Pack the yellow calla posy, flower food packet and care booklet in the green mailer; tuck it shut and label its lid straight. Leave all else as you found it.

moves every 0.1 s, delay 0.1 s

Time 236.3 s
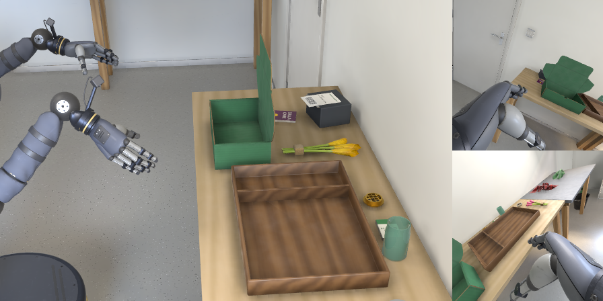C531 R450697590567560543545513412096t515488623i521606624m504606625r487607622l472604602e353717560 L397697727559548436423512438096t515512623i521394624m504394625r487393622l472396602e278712729

hold
R500497500 L500497500
R500490500e501491500 L500490500e500491500
R500482500e500482500 L500482500e500482500
R500476500e501477500 L500476500e501477501
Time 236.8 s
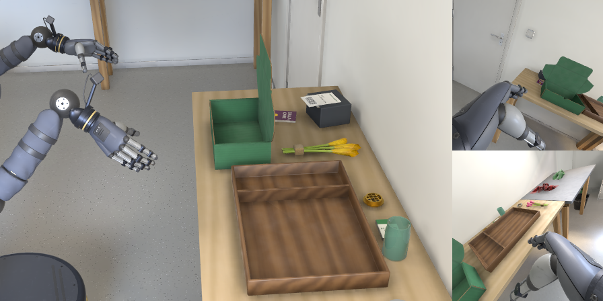C531 R450694590567560543545513412096t515488623i521606624m504606625r487607622l472604602e354716560 L398694727560548436423512438096t515512623i521394624m504394625r487393622l472396602e279711729

R499475500e503478501 L499475500e501478501
R500476500e502479500 L500476500e501479501
R500482500e497479500 L500483500e499479499
R500491500e494485499 L500491500e497484497
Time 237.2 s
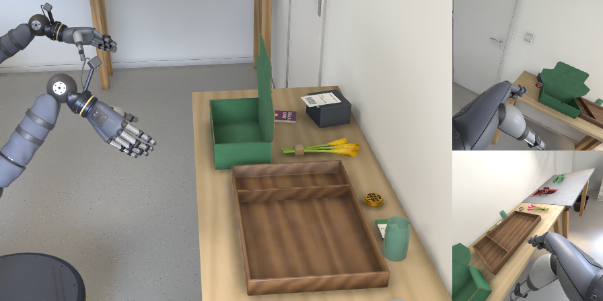C531 R450685590567561543545513412096t515488623i521606624m504606625r487607622l472604602e354706560 L397685727559548436423512438096t515512623i521394624m504394625r487393622l472396602e279701729

hold
hold
hold
hold
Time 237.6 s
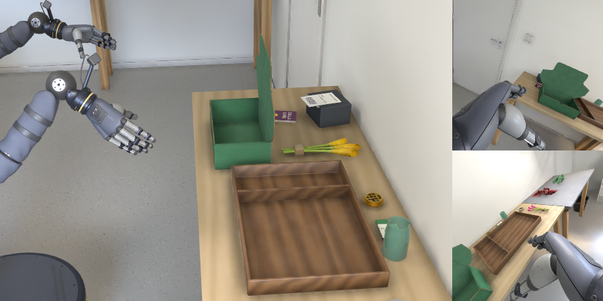C531 R450683590567561543545513412096t515488623i521606624m504606625r487607622l472604602e353702560 L397683727559548436423512438096t515512623i521394624m504394625r487393622l472396602e278697729

hold
B501500497
B503500490
B506500480
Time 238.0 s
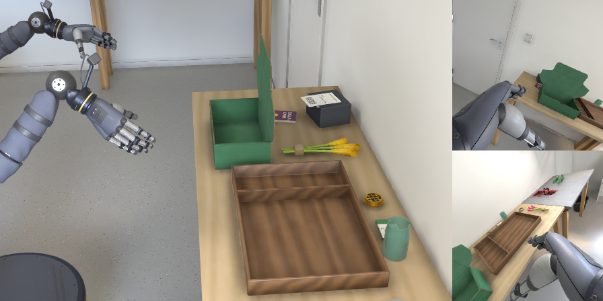C531 R450683590567560543545513411096t515488623i521606624m504606625r487607622l472604602e353702560 L398682726559548435422512438096t515512623i521394624m504394625r487393622l472396602e279698729

R501501499 L502500499 B509500470
B512500462
B515499454
R500500499 B517499447
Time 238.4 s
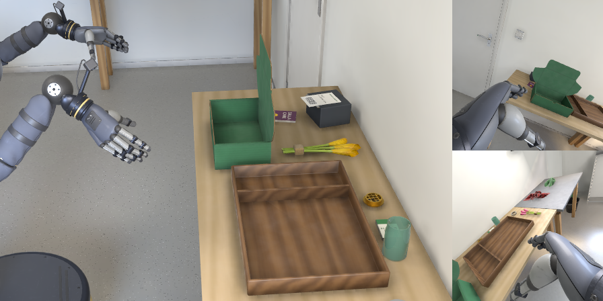C531 R449683578571560536536513408096t515488623i521606624m504606625r487607622l472604602e350702557 L410682719553548430417512446096t515512623i521394624m504394625r487393622l472396602e289698732

B518499441
L501500499 B520499436
B522499429
R500500499 B524498424
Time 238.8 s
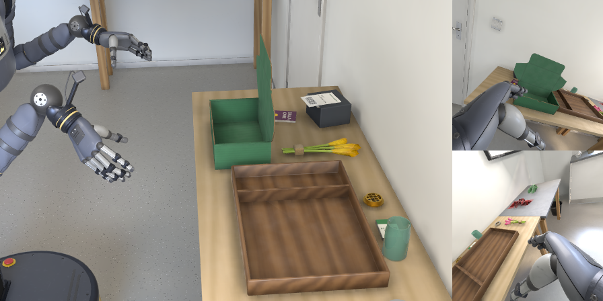C531 R443683556576560523519513403096t515488623i521606624m504606625r487607622l472604602e342702554 L431682701539548422409512462096t515512623i521394624m504394625r487393622l472396602e313698736

B525498421
R500500499 B526498420
B526498419
B526498416
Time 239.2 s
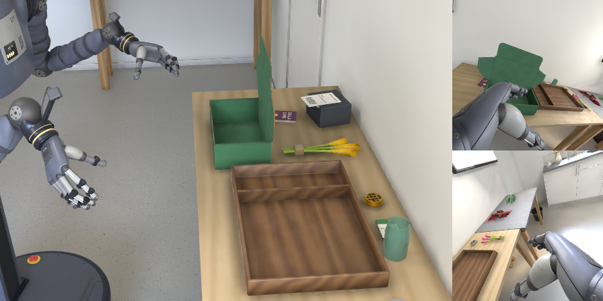C531 R432683532579561507499513401096t515488623i521606624m504606625r487607622l472604602e332702551 L450682677522548415403512481096t515512623i521394624m504394625r487393622l472396602e346698735

B526498417
B526498419
B525498421
B524498424
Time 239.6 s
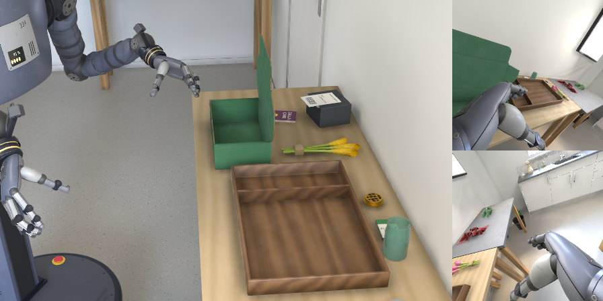C531 R413683508579560487474513404096t515488623i521606624m504606625r487607622l472604602e320702550 L466682644501548412401512506096t515512623i521394624m504394625r487393622l472396602e379698725

L499500500 B523498429
B521498434
B519498440
B517499447
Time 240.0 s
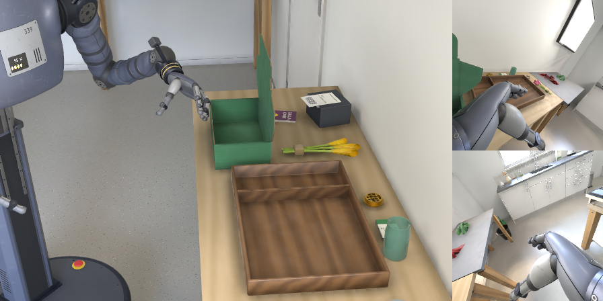C531 R389683489573561469452513413096t515488623i521606624m504606625r487607622l472604602e310702552 L473683608480548415405512529096t515512623i521394624m504394625r487393622l472396602e406698710

B515499455
R501499501 B512499461
L500500502 B509499469
B507499478
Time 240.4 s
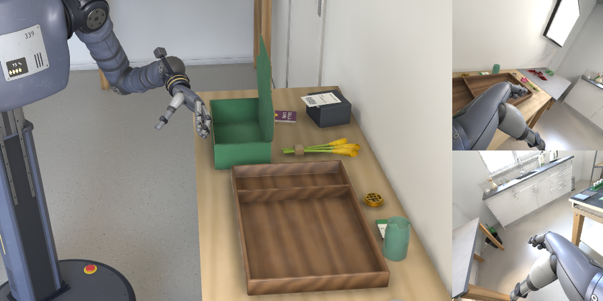C531 R376683482569561460442513419096t515488623i521606624m504606625r487607622l472604602e304702555 L474683591470548418409512540096t515512623i521394624m504394625r487393622l472396602e421698698

B504499487
R501500501 L500499501
B502499504
B504499512
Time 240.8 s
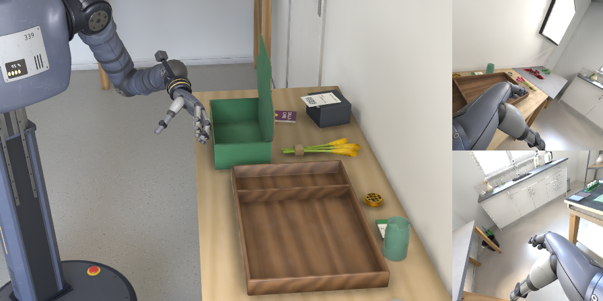C531 R372683480567561457439513422096t515488623i521606624m504606625r487607622l472604602e303702555 L473682585466548419411512544096t515512623i521394624m504394625r487393622l472396602e425698694

B507499522
L502501500 B509500531
R502500499 B512500539
B515500546
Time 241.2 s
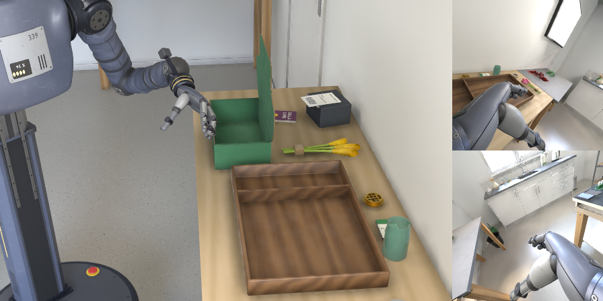C531 R384683479570560462444513418096t515488623i521606624m504606625r487607622l472604602e309702551 L478682590472548417408512538096t515512623i521394624m504394625r487393622l472396602e424698695

B517500553
R501501500 L500500500 B519500561
B521501568
R501500501 B523501574
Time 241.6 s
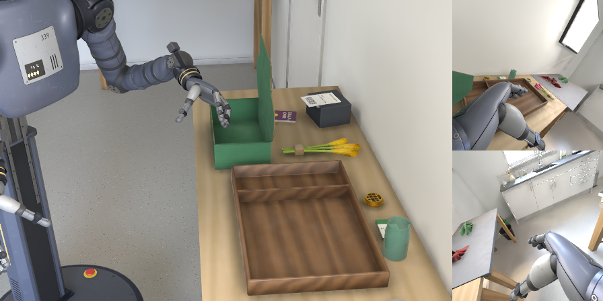C531 R411683480575560473457513411096t515488623i521606624m504606625r487607622l472604602e326702540 L488682604485548414404512524096t515512623i521394624m504394625r487393622l472396602e418697700

L501500501 B524501579
B525502583
B526502588
B528502589
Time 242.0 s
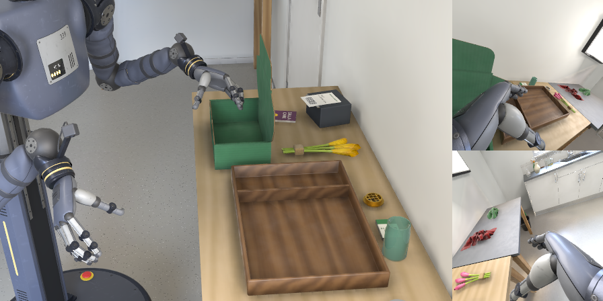C531 R445683487579560487475513404096t515488623i521606624m504606625r487607622l472604602e353703529 L497682623501548412401512505096t515512623i521394624m504394625r487393622l472396602e409697704

B528503590
R501500500 B528503592
B528503590
L499500501 B528503587
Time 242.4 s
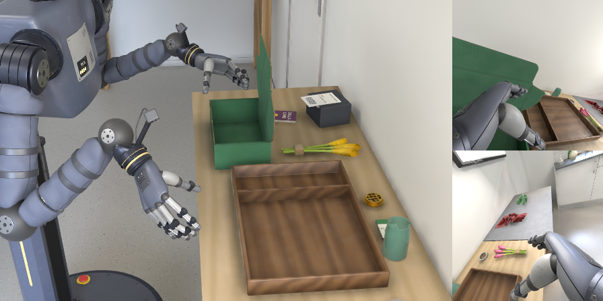C531 R492683509579561510503513401096t515488623i521606624m504606625r487607622l472604602e387703523 L503682654526548416403512477096t515512623i521394624m504394625r487393622l472396602e397697708

B528503586
B527503583
B526503578
B524503574
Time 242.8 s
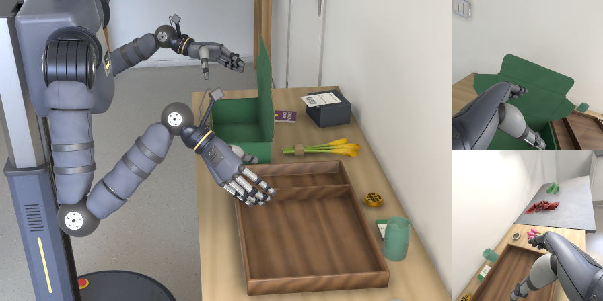C531 R522683534575561527524513404096t515488623i521606624m504606625r487607622l472604602e421703526 L501682679543548424411512457096t515512623i521394624m504394625r487393622l472396602e385697707

B522502568
B520502561
B519502555
R499500499 L500500499 B517502549
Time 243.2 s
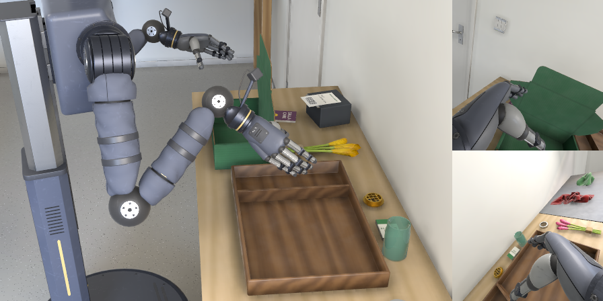C531 R547683567567561543545513412096t515488623i521606624m504606625r487607622l472604602e448703535 L494682703560548436423512438096t515512623i521394624m504394625r487393622l472396602e375697705

R499500499 B514502542
B511501534
L500499499 B509501527
B507501519
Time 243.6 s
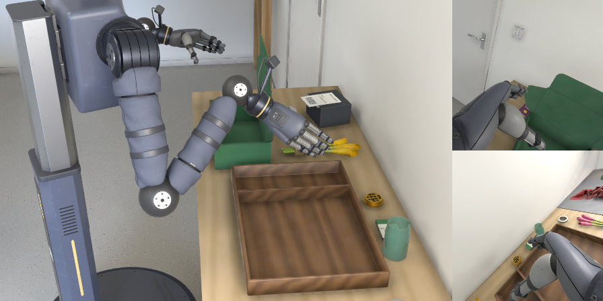C531 R557683587561561551556513418096t515488623i521606624m504606625r487607622l472604602e463703543 L488683715567548443431512429096t515512623i521394624m504394625r487393622l472396602e370697702

R500500499 B504501512
R500500498
hold
hold
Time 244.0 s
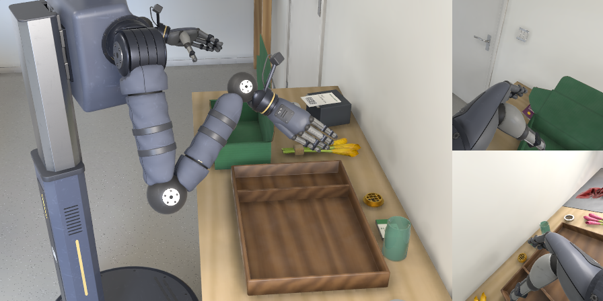C531 R559683591560561552558513419096t515488623i521606624m504606625r487607622l472604602e468702546 L487683718568548445433512427096t515512623i521394624m504394625r487393622l472396602e369697702

hold
L501500500
hold
hold
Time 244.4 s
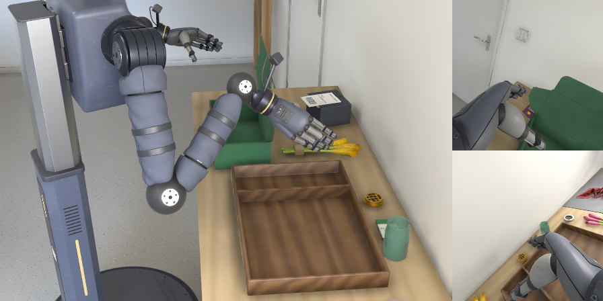C531 R559683591560561553558513420096t515488623i521606624m504606625r487607622l472604602e468702546 L487682718568548445433512427096t515512623i521394624m504394625r487393622l472396602e369698702

hold
R502502504499495501500t500505501i500495501m500494500r500494500l500496502 B500500500
R505504509497489502500t500512501i500488501m500488500r500488500l500491505
R508507515494480503500t500512501i500487501m500488500r500488500
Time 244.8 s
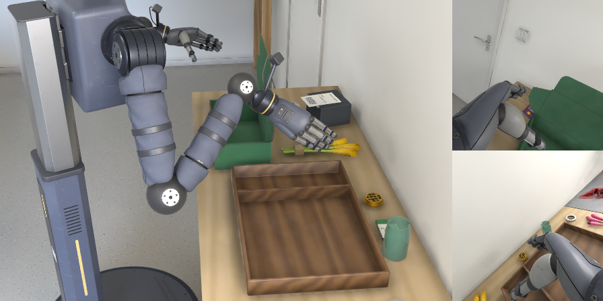C531 R559683592558561554560512421096t515489623i521604625m504605625r487605622l472603603e468702545 L487682718569548445433512427096t515512623i521394624m504394625r487393622l472396602e369698702

R510510522492472503500t500513500i500489500m500488500r500488500l501494503
R511512526491467503500t500512500i500489500m500488500r500488500l501491503e523479472
R510512529490465502500t500503500i500499500m500499500r500494500l501493502e528475473
R509512530490464499500t500514500i500493500m500496500r500494500l500492501e529475477
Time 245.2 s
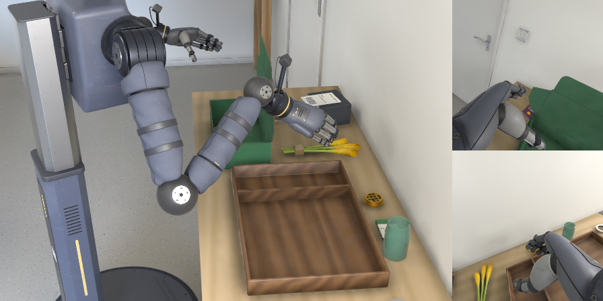C531 R563688602528571564588508453064t515507624i521586626m504587625r488587622l473591609e475696537 L487682718569548445433512427096t515512623i521394624m504394625r487393622l472396602e369698702

R508513530491464497500t500501500i500501500m500499500r500497500
R507513530491464496500t501513499i500493499m500495499
R506513529491465495500t500498500i500498500m500497500
R505514529492466493500t500508499i500495500m500497500
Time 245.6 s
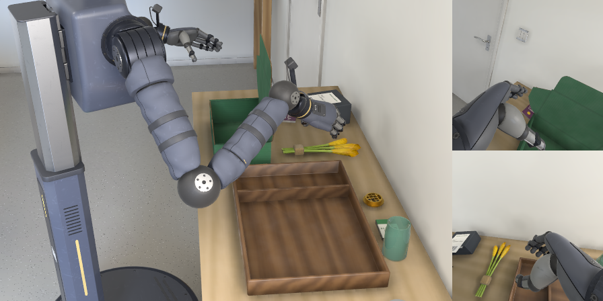C531 R565693613501579562600502496056t515513624i521584626m504585625r488583622l473585609e488686529 L487682718569548445433512427096t515512623i521394624m504394625r487393622l472396602e369698702

R504514529493466492500t499495500i500501500
R503514530493466492500i500501500
R501515530494466491500
R499517530495467490500
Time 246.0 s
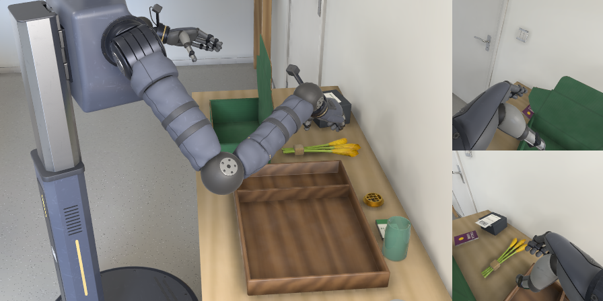C531 R566700627480587545586493550054t515513624i521582625m504583625r488583622l473585609e501680533 L487682718569548445433512427096t515512623i521394624m504394625r487393622l472396602e369698702

R498517530496467489500
R497517529497467488500
R495518528498467487500
R494519527499467487500
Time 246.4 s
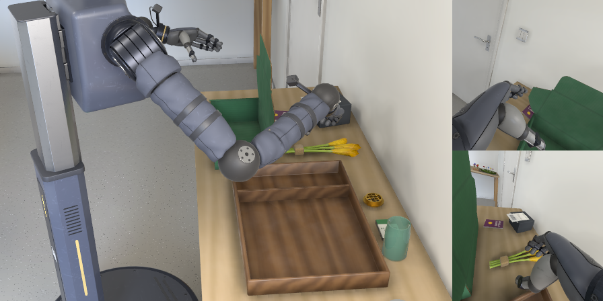C531 R565708638476593529550486585056t514512624i521582625m504583625r488583622l473585609e510680545 L487682718569548445433512427096t515512623i521394624m504394625r487393622l472396602e369698702

R493519526501468486500
R492519525502468486500
R491520523502468485500
R491522520503469484500
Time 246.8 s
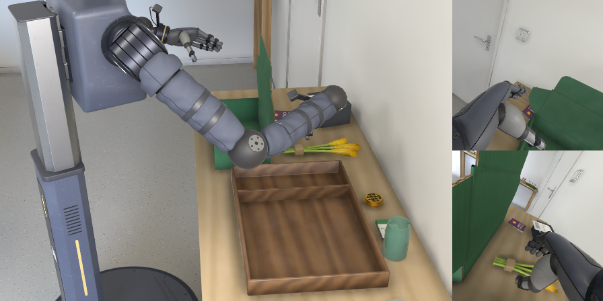C531 R562717649483596521502479598056t514512624i521582625m504583625r488583622l473585609e515681560 L487682718569548445433512427096t515512623i521394624m504394625r487393622l472396602e369698702

R491523516503472485500
R493519511503479488500
R495514506502487492500
R498507502501494496500
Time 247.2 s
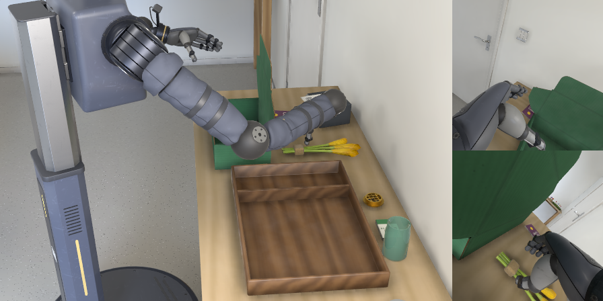C531 R559725656495598521463479591056t514512624i521582625m504583625r488583622l473585609e517681571 L487682718569548445433512427096t515512623i521394624m504394625r487393622l472396602e369698702

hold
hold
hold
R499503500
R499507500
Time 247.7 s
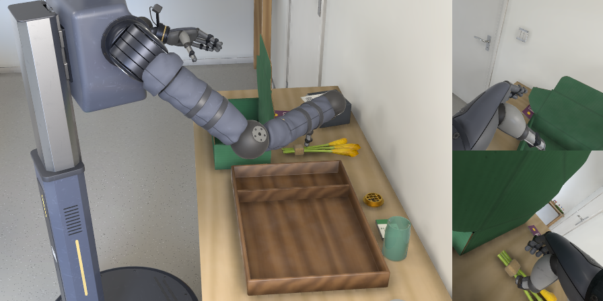C531 R559726656496598521460479589056t514512624i521582625m504583625r488583622l473585609e517681572 L487682718569548445433512427096t515512623i521394624m504394625r487393622l472396602e369698702

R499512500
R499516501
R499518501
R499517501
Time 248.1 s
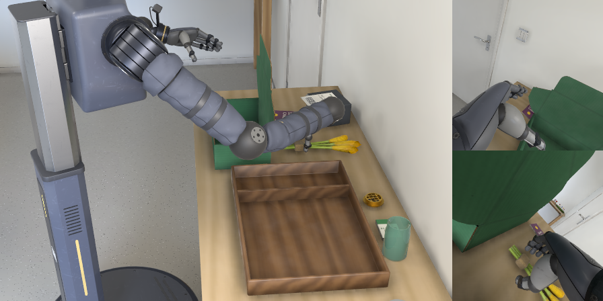C531 R558732656496598521460479589056t514512624i521582625m504583625r488583622l473585609e516682573 L487682718568548445433512427096t515512623i521394624m504394625r487393622l472396602e369698702

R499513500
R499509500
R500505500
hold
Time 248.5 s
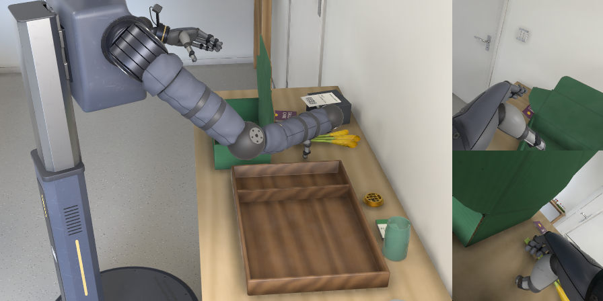C531 R558737656496598521460479589056t514512624i521582625m504583625r488583622l473585609e515684575 L487682718568548445433512427096t515512623i521394624m504394625r487393622l472396602e369698702

hold
R500496500
R500493500
R500488499
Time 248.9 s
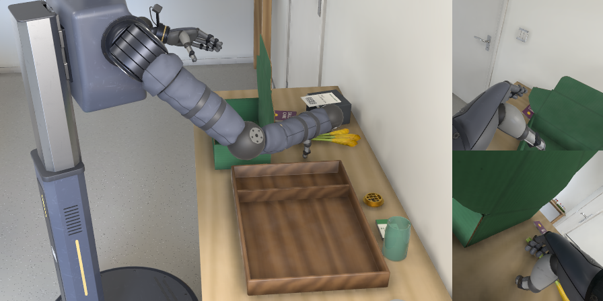C531 R558736656496598521460479589056t515512624i521582625m504583625r488583622l473585609e515684575 L487682718568548445433512427096t515512623i521394624m504394625r487393622l472396602e369698702

R499483500
R499481500
R500482500
R500486500
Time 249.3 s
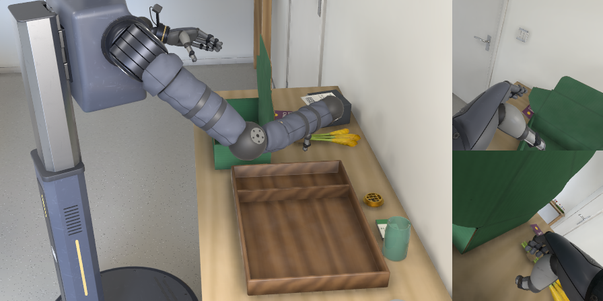C531 R558730656496598521460479589056t515512624i521582625m504583625r488583622l473585609e516683573 L487682718569548445433512427096t515512623i521394624m504394625r487393622l472396602e369698702

R500490500
hold
hold
hold
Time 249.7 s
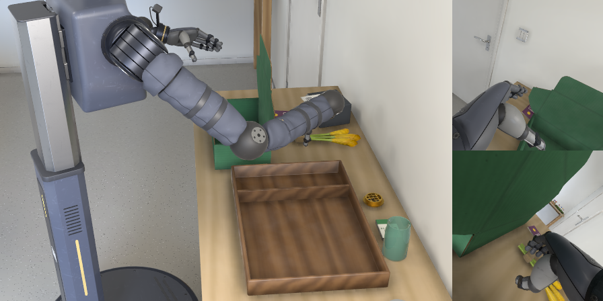C531 R558726656496598521460479589056t515512624i521582625m504583625r488583622l473585609e516682572 L487682718569548445433512427096t515512623i521394624m504394625r487393622l472396602e369698702

Re503496496
Re508489491
R500499500e512484489
Re512482489
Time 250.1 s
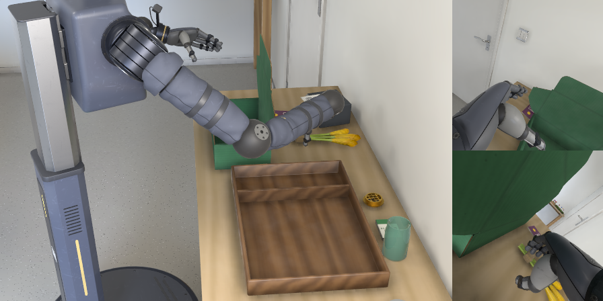C531 R558726656496598521460479589056t515512624i521582625m504583625r488583622l473585609e518680570 L487682718569548445433512427096t515512623i521394624m504394625r487393622l472396602e369698702

Re512482491
Re512481492
Re511481494
Re511481495
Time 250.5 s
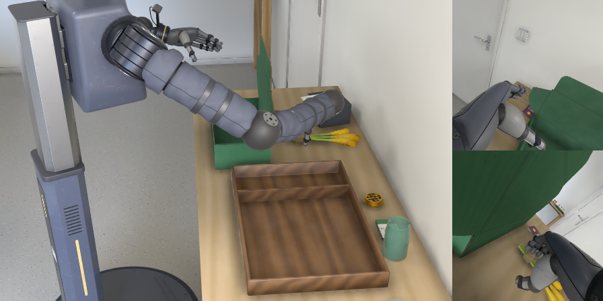C531 R558726656496598521460480589056t515512624i521582625m504583625r488583622l473585609e523672566 L487682718569548445433512427096t515512623i521394624m504394625r487393622l472396602e369698702

Re510481496
Re510481498
Re509481499
Re507484500
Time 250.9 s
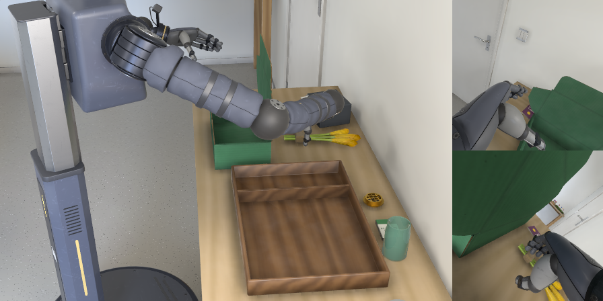C531 R558726656496598521460479589056t515512624i521582625m504583625r488583622l473585609e528664565 L487682718569548445433512427096t515512623i521394624m504394625r487393622l472396602e369698702

R500500500
hold
hold
hold
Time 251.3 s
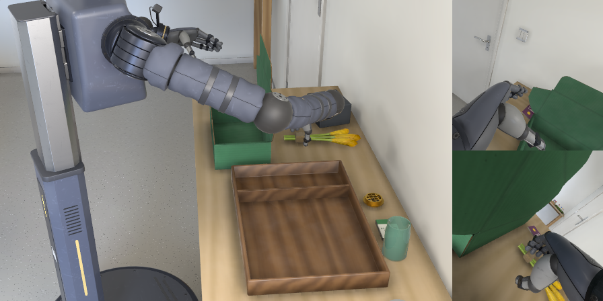C531 R558726656496598521460479589056t515512624i521582625m504583625r488583622l473585609e530660565 L487682718569548445433512427096t515512623i521394624m504394625r487393622l472396602e369697702

R500500505
R501500510500501499500
R503499519500503499500
R505500526500504500500
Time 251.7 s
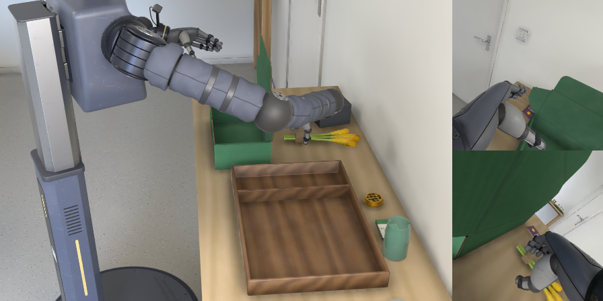C531 R558726659497598521461480590056t515512624i521582625m504583625r488583622l473585609e530660566 L487682718568548445433512427096t515512623i521394624m504394625r487393622l472396602e369697702

R505500530500504500500
R505501530500504500500
R504505525501504500500e500501525
R502510518
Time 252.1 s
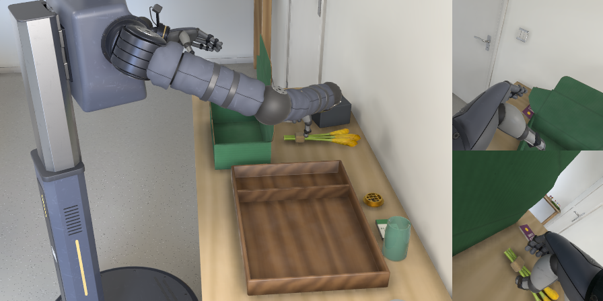C531 R560727672497598521466479592056t515512624i521582625m504583625r488583622l473585609e530661577 L487682718569548445433512427096t515512623i521394624m504394625r487393622l472396602e369697702

R501515510500501499500
R499518504
R499518500500501500500
R499516499
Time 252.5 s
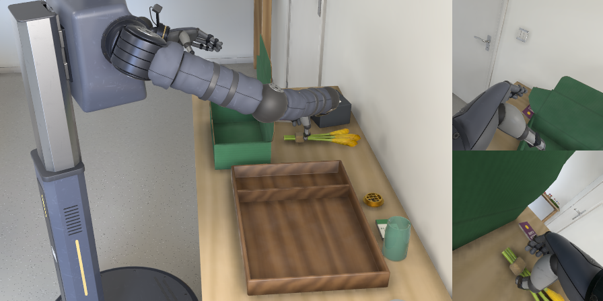C531 R561732675498598521468479592056t515512624i521582625m504583625r488583622l473585609e528663585 L487682718569548445433512427096t515512623i521394624m504394625r487393622l472396602e369698702

R500511500
R500506500
hold
hold
